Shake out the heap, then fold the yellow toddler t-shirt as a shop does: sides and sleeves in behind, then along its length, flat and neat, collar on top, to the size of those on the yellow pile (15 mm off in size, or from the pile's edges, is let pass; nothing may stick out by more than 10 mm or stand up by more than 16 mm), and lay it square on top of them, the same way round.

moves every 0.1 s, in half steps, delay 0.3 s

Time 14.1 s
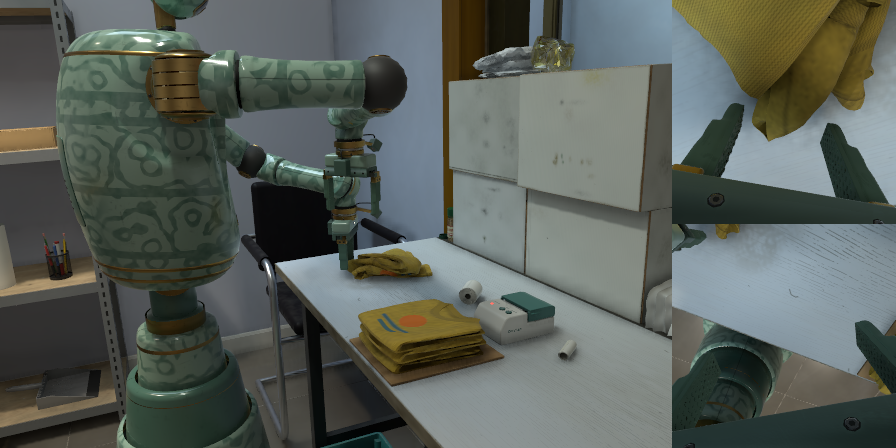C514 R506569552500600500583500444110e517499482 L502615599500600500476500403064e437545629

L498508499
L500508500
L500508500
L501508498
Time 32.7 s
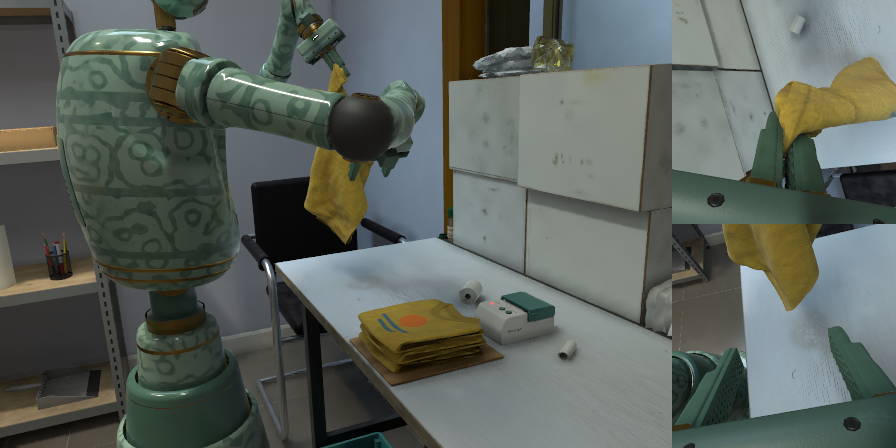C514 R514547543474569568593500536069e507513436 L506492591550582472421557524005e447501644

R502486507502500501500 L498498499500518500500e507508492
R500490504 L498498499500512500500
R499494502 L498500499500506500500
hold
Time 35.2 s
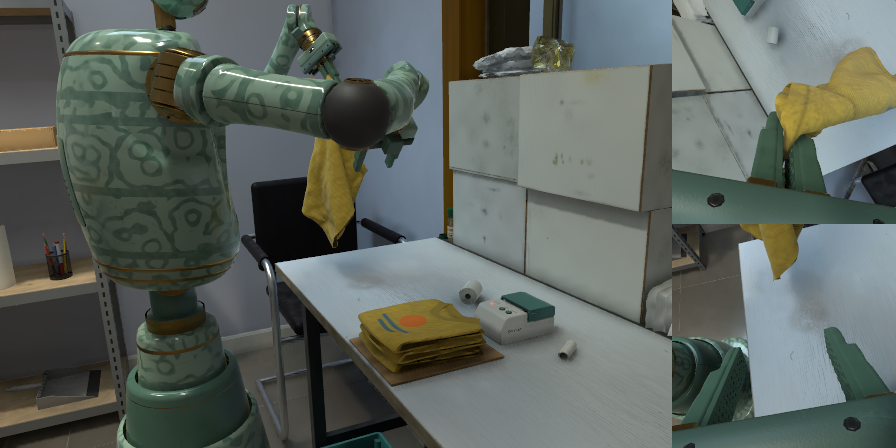C514 R516541533476574563593500536063e504508431 L501499607541582460430557543005e437510650

R507504455489500496500 L493534523
R506502462490500498500 L497536507
R507502464490500498500 L500538494
R507502464491500496500 L505542483
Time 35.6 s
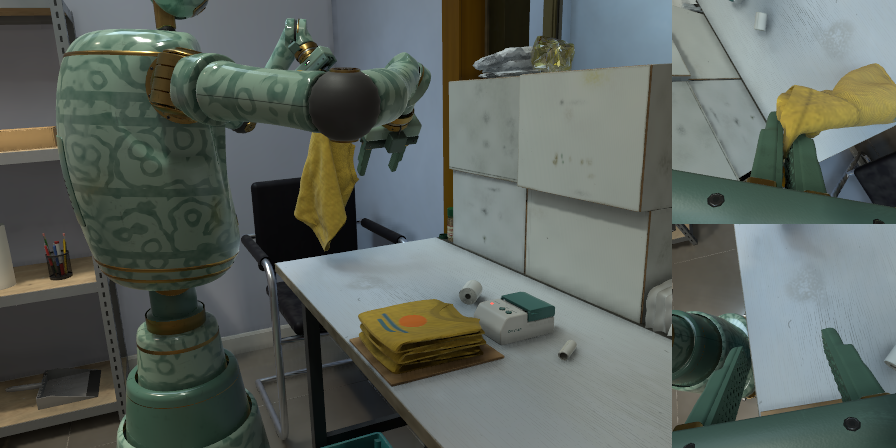C514 R518542523479579557593499536059e501505425 L498505618542582460430557543005e428516653

R507504466493500497496 L507548477
R507506466493500497500 L509552471
R509506467491500496500 L514556465
R509506467491500496500 L516560459
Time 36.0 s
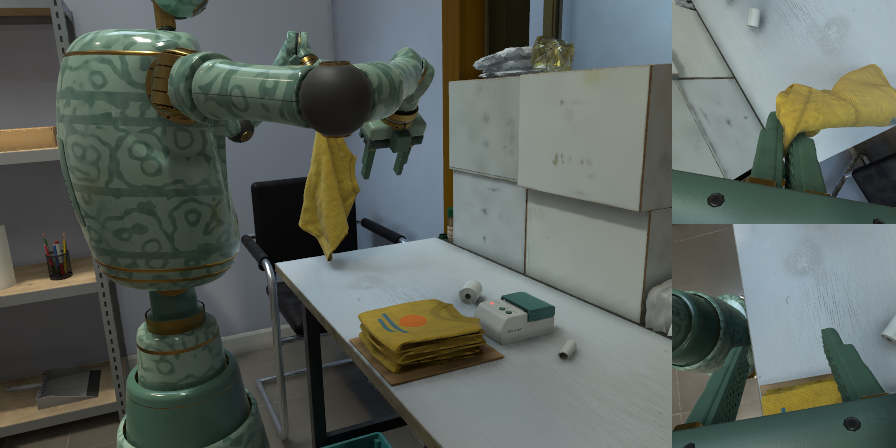C514 R520543514481584550593500536059e498503421 L498514618541582460430557543005e427523652

R508506469493500497500 L515560456e512556459
R508508469493500497500 L516562453
R507508471491500496497 L518564449
R509508471491500496500 L518564447
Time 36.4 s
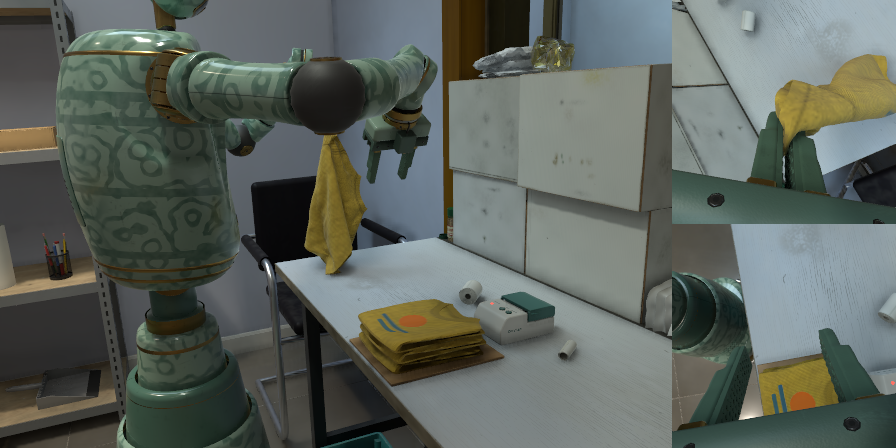C514 R521544507483588545593500536055e496502418 L501527611541582460430557543005e428533646

R509508471491500496496 L518566447e507556438
R508508473493500497500 L520564448
R508508475493500497500 L520564448
R508508475491500496500 L518562447
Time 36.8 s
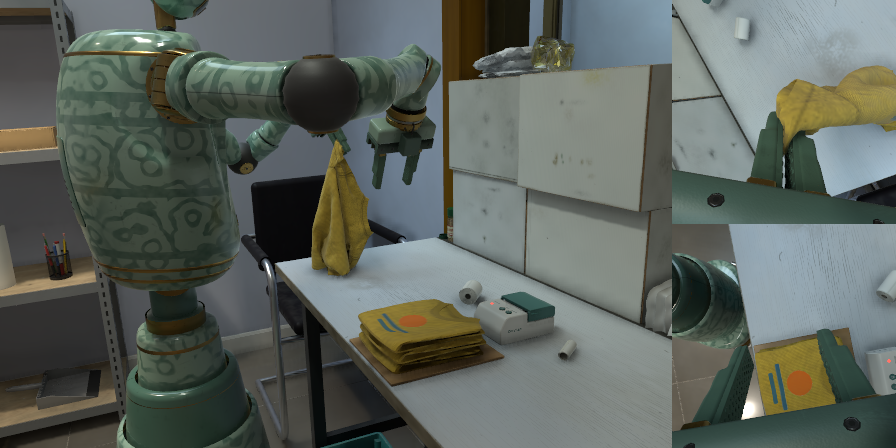C514 R523546500485591540593500536052e494501416 L505541600541582460430556544004e430545636

R507506477491500496500 L518560449e496540434
R506506479 L517558451e496538434
R506508479496500499500 L517558451
R506510479496500499500 L520558448
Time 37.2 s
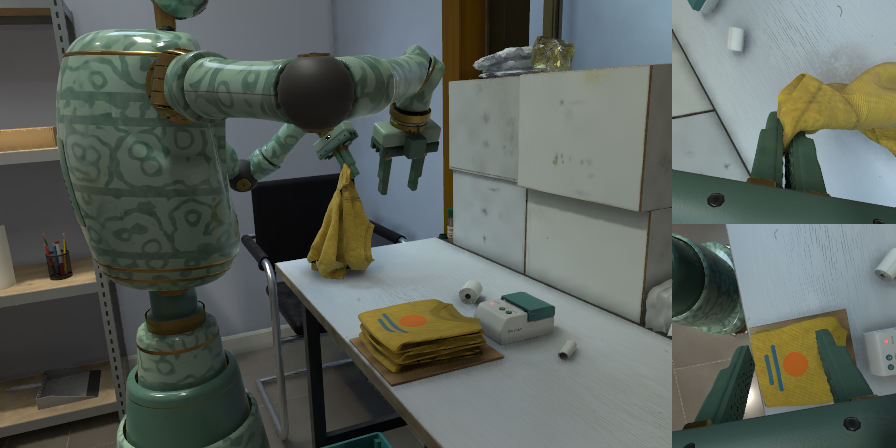C514 R525548495487593534593500536050e492501415 L510555588541582460430556544004e431555622

R507508481494500498500 L521558446
R507508481 L520560443
R507510481496500499500 L520558443e495516447
R507510481496500499500 L522556444e498512450
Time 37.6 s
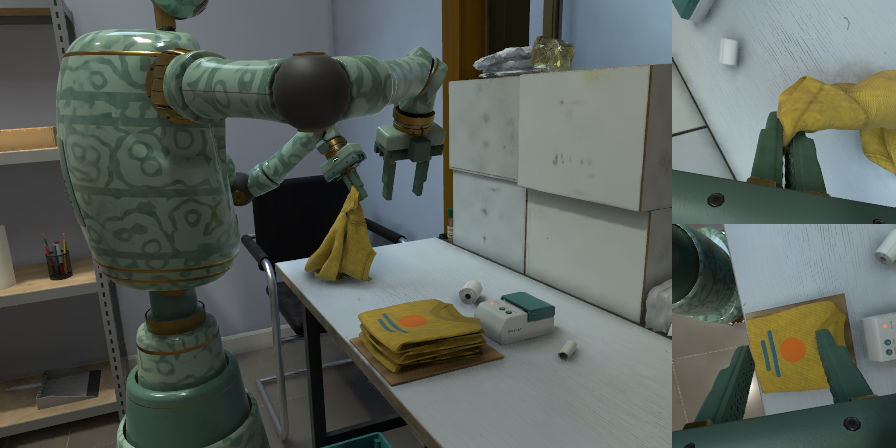C514 R527549490488594531593500536050e491501414 L514568577541582460430556544004e430562609

R505508483496500499500 L522556444498500499500e500508457
R503506486496500499500 L521554446
R504506491496500499500 L518550447
R503504493496500499500 L518548447
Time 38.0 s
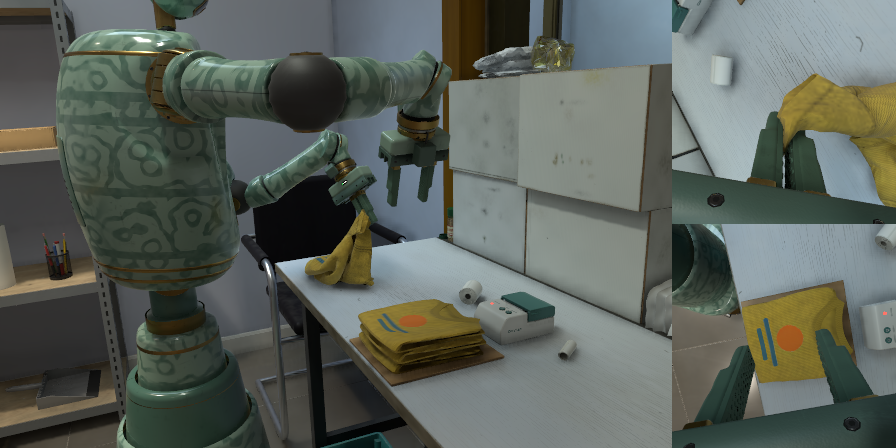C514 R529552486489595528593500536050e490501413 L518581565541582460430556544004e430565598

R502502494497500497500 L520546450
L518542453
L518540453
L519540452
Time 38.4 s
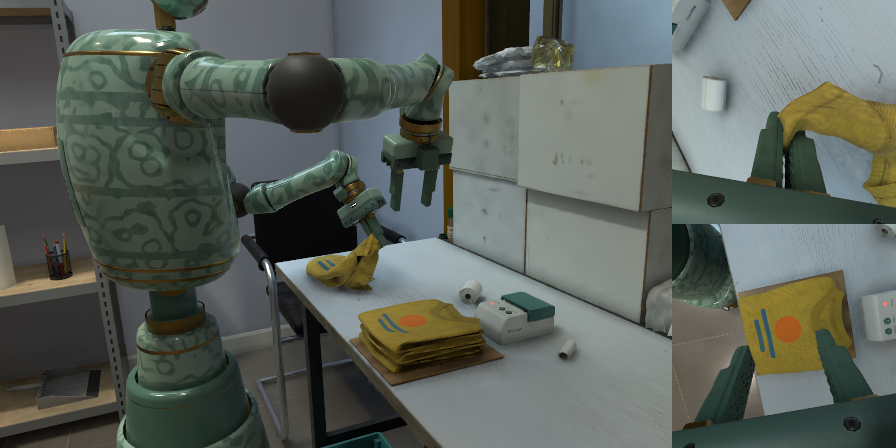C514 R529553483490596525593500536050e490501413 L523593553541582460430556544004e431565591

L521540450
L520540450
L518536453
L516530459e527482487
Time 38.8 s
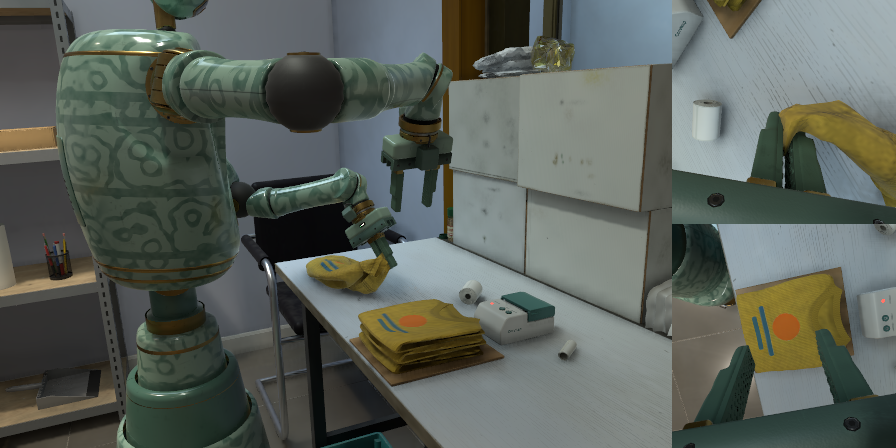C514 R530553483491597524593499536050e489501412 L527602543541582460430556544004e435563585

L513526466e524482492
L509518478e517486494
L506510485e512488496
R498500499 L503506493
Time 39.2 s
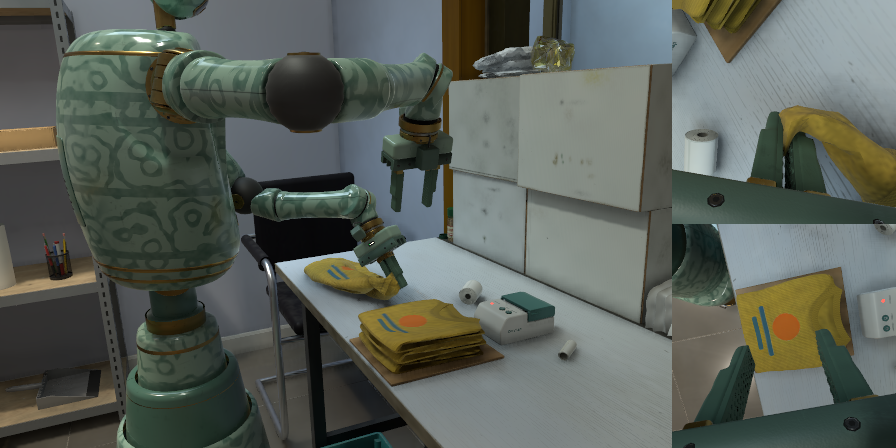C514 R530553483491597525593499536050e489501412 L531610532541582460430556544004e440560579

hold
hold
hold
hold
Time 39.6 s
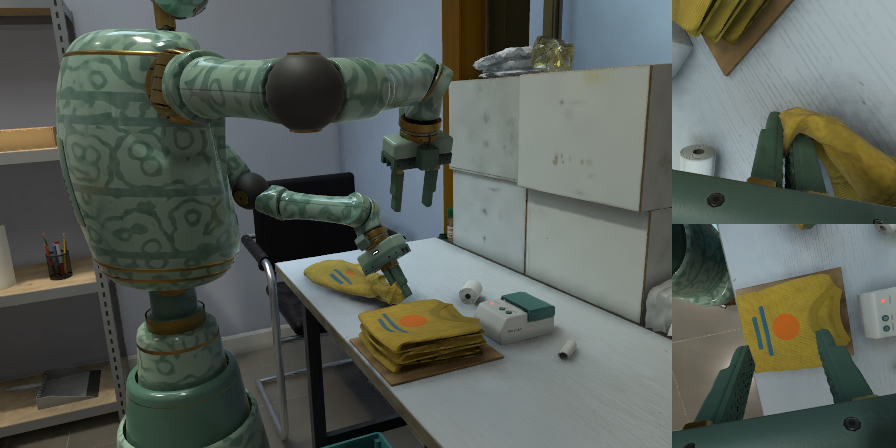C514 R530553483491597525593499536050e489501412 L532613529541582460430556544004e443557578

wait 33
L499498502498500499513
hold
L498500499500500500500
hold
L500500500500500500517
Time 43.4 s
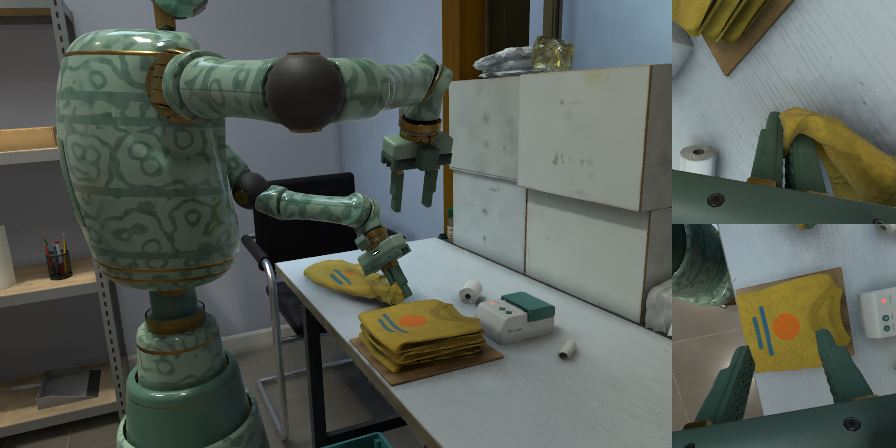C514 R530553483491597525593499536050e489501412 L532613529541582460430557544009e443557578

hold
hold
hold
L499494502
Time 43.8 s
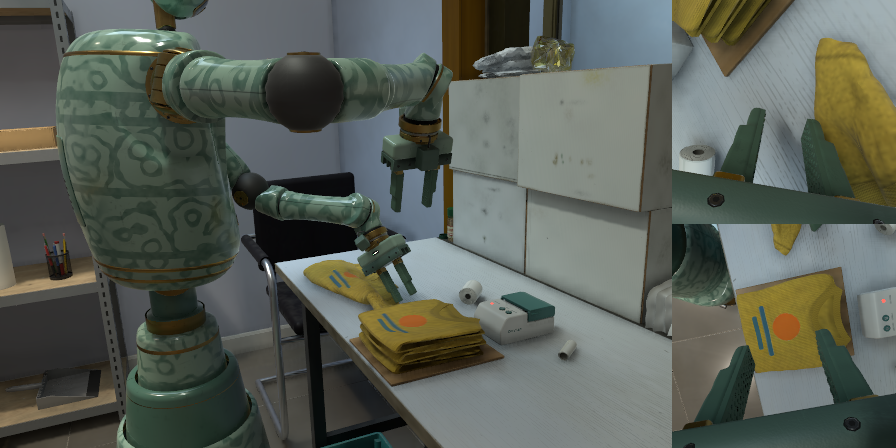C514 R530553483491597525593499536050e489501412 L532613529541582460430557543034e443557578

L500488504
L503480510
L507470516
L508464518
L507462520
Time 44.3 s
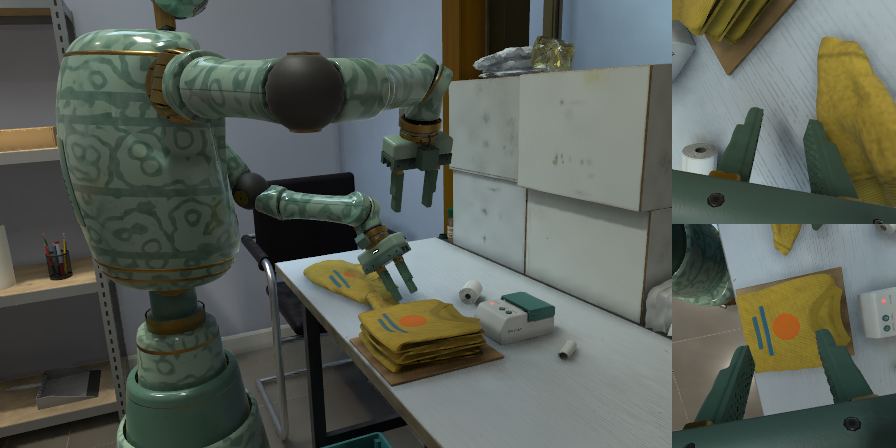C514 R530553483491597525593499536050e489501412 L533612529541582460430557543034e443557579

R499500502498500499500 L504462523501496503500
R499502504 L500464528505490510500
R499504508496500500500 L495466535507484516503
R501508513494500500500 L491466539506482517500
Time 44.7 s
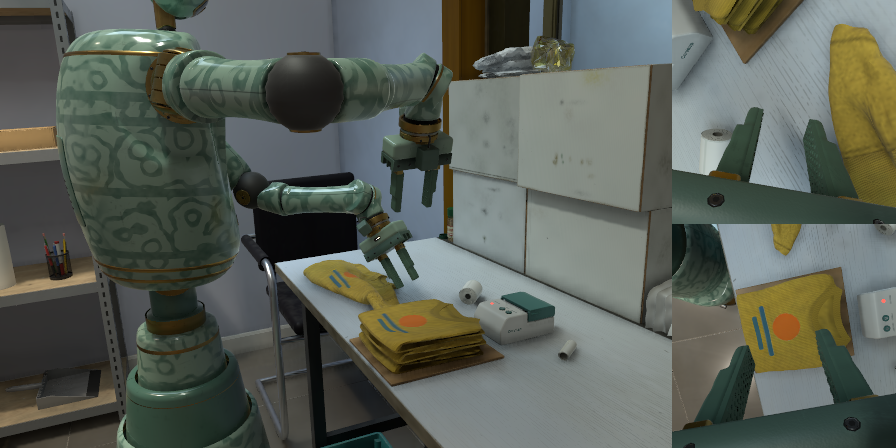C514 R530553483491597525593499536050e489501412 L534605533541582460430557543034e443557582

R501510520494500498500 L484466545506482517500
R499512525496500499500e518500515 L480466552506482517500
R497516529496500499497 L478466556506482517500
R501516530494500498500 L476470555506484517500
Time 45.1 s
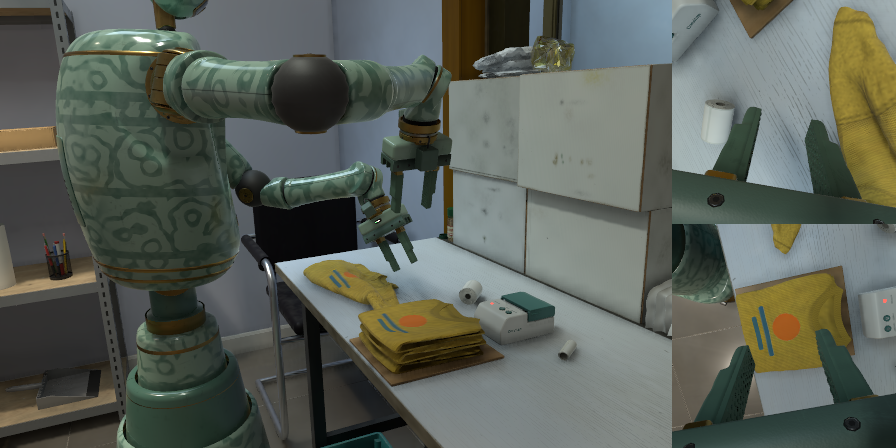C514 R530554485491597522593500536050e491501414 L533598540537587467421548538037e445556583

R500518532 L476476557506484517503
R500518534496500499500 L475482559506482517500
R497518535494500498500 L475486559506480517500
R497520542494500498500 L472492562507478516500
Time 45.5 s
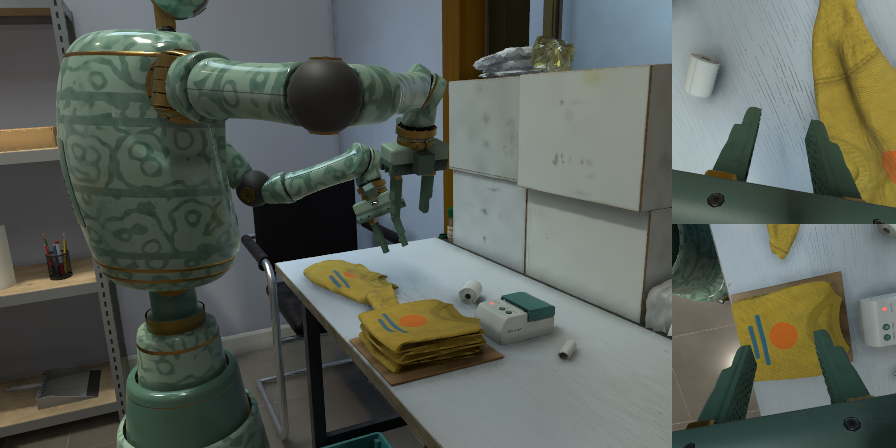C514 R530558491493598518593500536047e496502418 L529591551529592475411536529037e444557585

R497526551494500498500 L470496566506474513500
R496530561493500497500 L467496573506472513500
R493534568493500497500 L463496578505470515500
R492536576493500495500 L462496582507470516503
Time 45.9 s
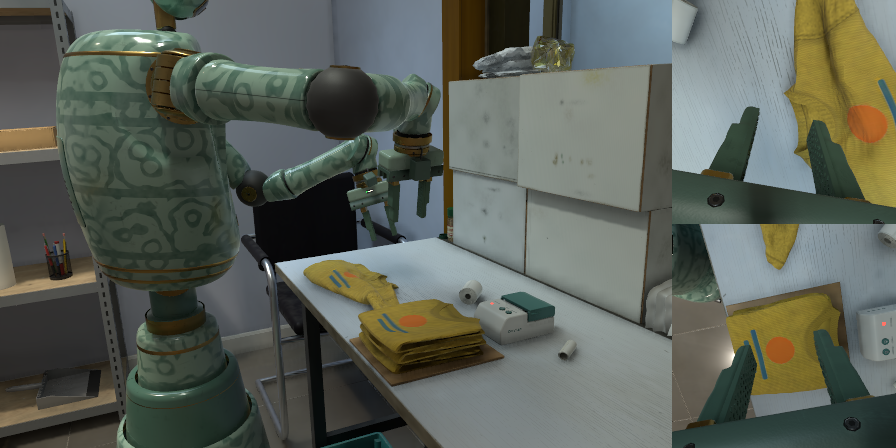C514 R530562498494599514593501536047e501505425 L523588564521596482404524517040e444558587

R490538580493500495500 L459498583507470516500e487508495
R492538581493500497500 L459498583508470514500
R491538578493500497500 L461498577508472514500
R492536574493500497500 L463498573506474513500
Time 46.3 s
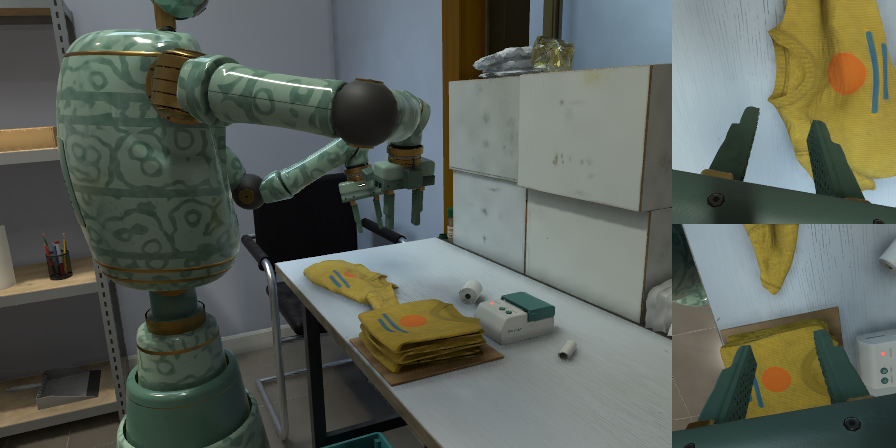C514 R529570513496600509593501536047e509509439 L516587580515598490401514496043e440560590

R493532568495500496500 L466498566504476512500
R492526559497500497500 L472498556505478510500e507494471
R493522546497500497497 L478498541505484508503e512492464
R497514531498500499497 L485500522502492505500e508494475
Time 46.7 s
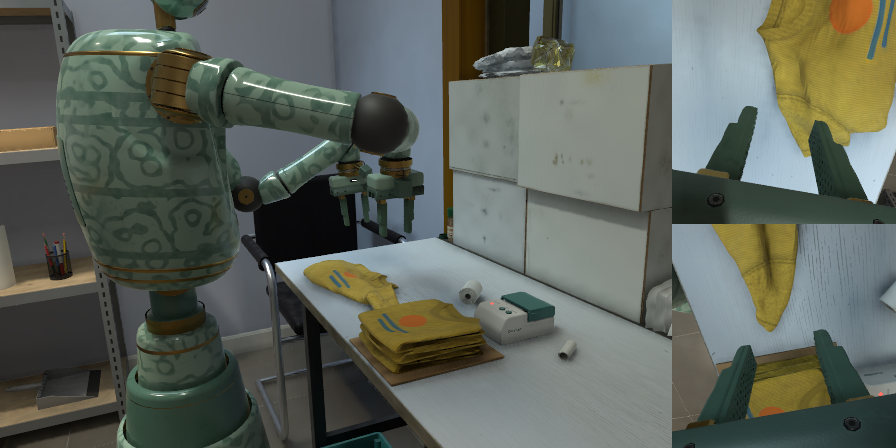C514 R527578530498600502593501536047e514514458 L508586597507600497403506476043e439561588

R497508518 L493500508
R499502508
R499500502501500498500 L498500499502500501500
hold
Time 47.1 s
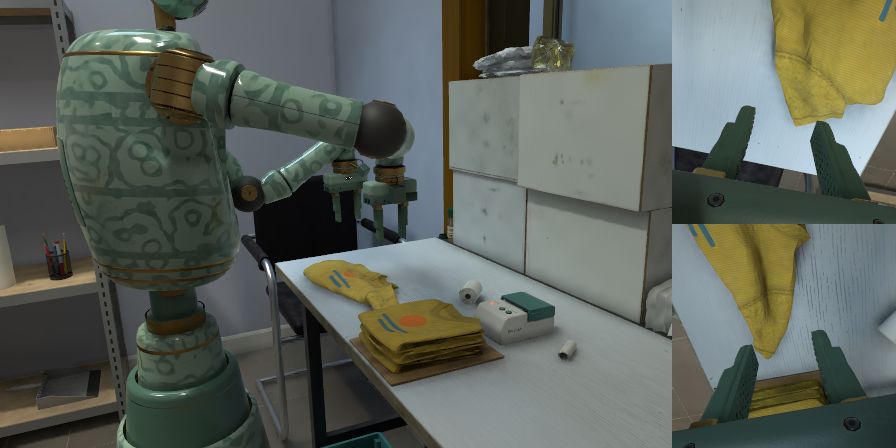C514 R526583540500600500593501536044e515517469 L504586606502600499406501466046e440560582

hold
hold
hold
hold
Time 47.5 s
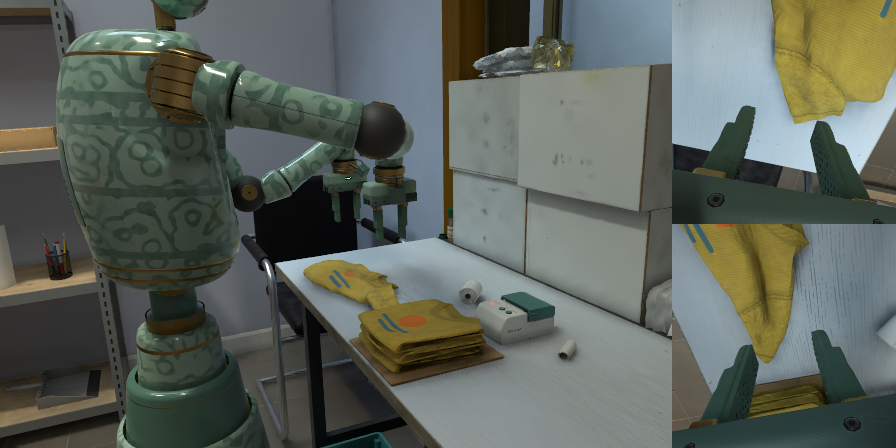C514 R526583541500600500593500536044e515517470 L503586607501600500406501465046e440560582

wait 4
R499508497500504500500 L501506496500498500500
R499520497500506500500 L504518495500496500500
R499538497500510500500 L505534491500494500500
R501550498500512500500 L508546490500492500497
R499562497500516500500 L509558488500490500500
R500570496500518500500 L512566485498488499500
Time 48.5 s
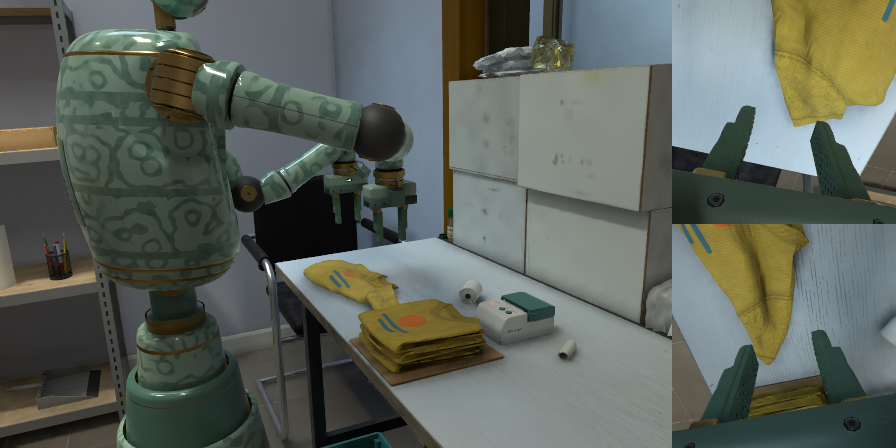C514 R526586541500600500594500534044e514519470 L504588606501600500407501464046e439560584

R500574496500520500500 L512568485498486499500
R501572496500520500497 L512566485498486499500
R500564496501516498500 L511562487500488500500
R500556496501514498500 L509552488500490500500
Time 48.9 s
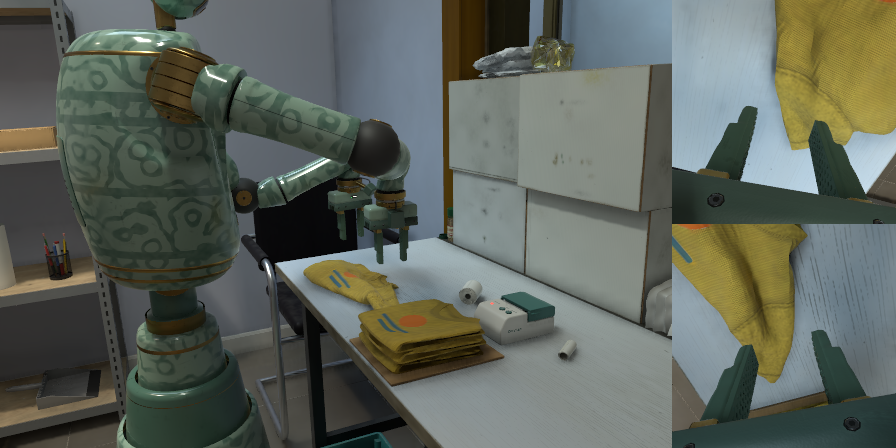C514 R526599540499600500597501523044e512525471 L506600603500600500410500457043e436562591

R499542497501512498500 L506538490
R500526500 L505524493499496497500
R501512498500502500500 L503512499
R501504498500502500500
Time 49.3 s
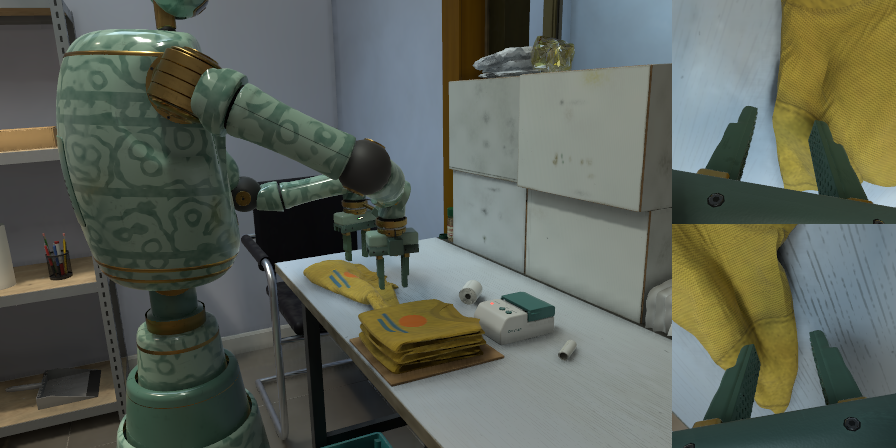C514 R526613539500600500599500510041e508533474 L508613601499600500414499448043e436562595

hold
R498498499
hold
hold
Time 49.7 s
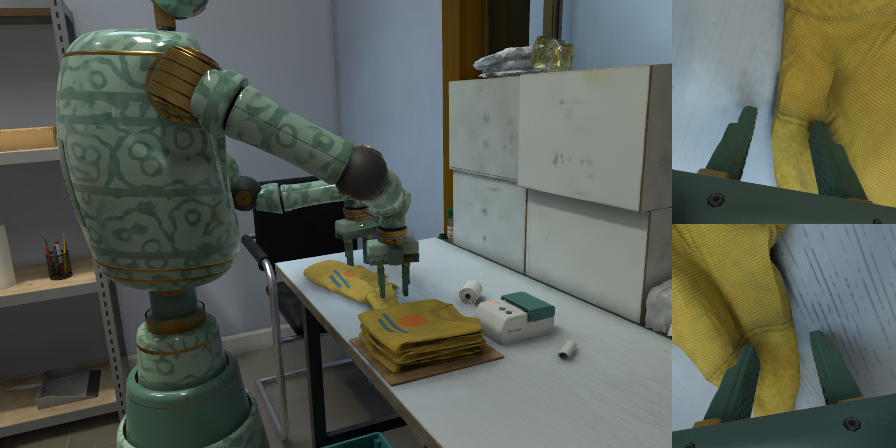C514 R526617539500600500600500507041e507535474 L509617600500600500415500447043e436562595

L501498498e501496526
L501498496e501490552
Le501484563
L499500497e503478563
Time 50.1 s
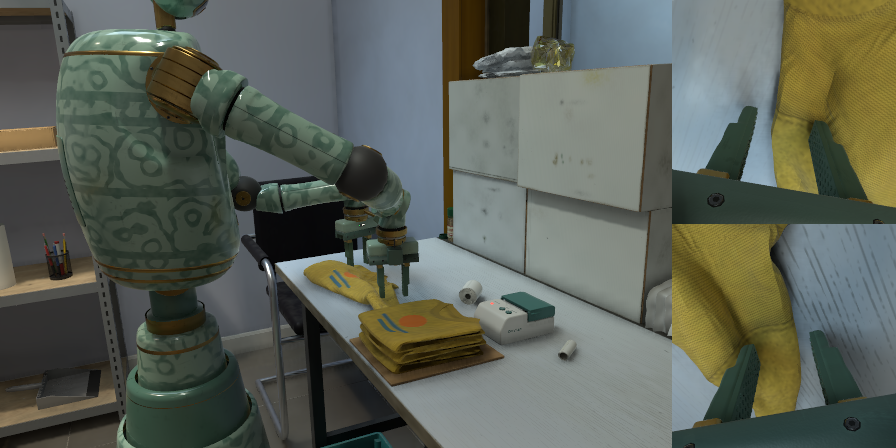C514 R526617539500600500600500507041e507535474 L509617600500600500415500447043e436562595

Le506472560
L497500497e510468557
Le513464554
L499500497497502501500e516462551
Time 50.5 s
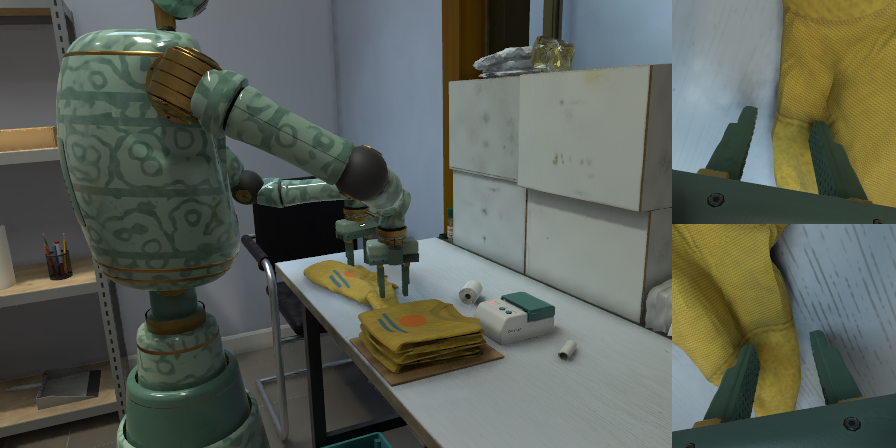C514 R526617539500600500600500507041e507535474 L510617600500600500415501447043e437559607

L499500497e520458547
Le521454540
L498498499e523452535
L496498499e524450531
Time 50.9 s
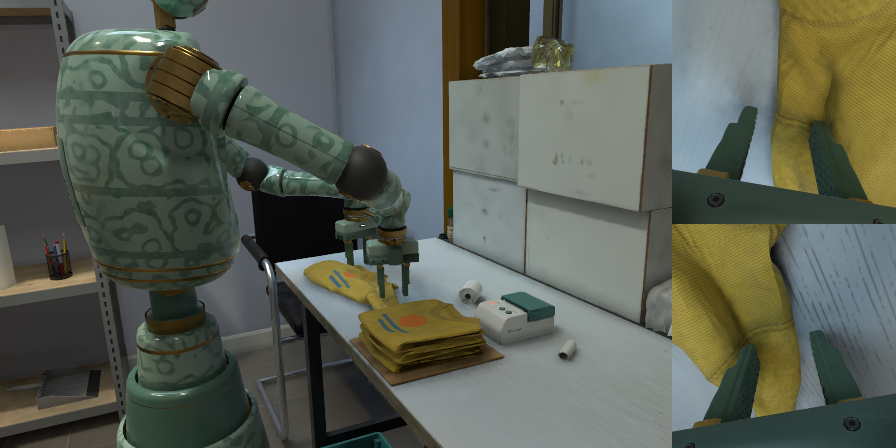C514 R526617539500600500600500507041e507535474 L509617600500600500415501447043e439551618

L496500499e525450525
L499500497497500501500e528450517
L498500499e529450513
Le520464508
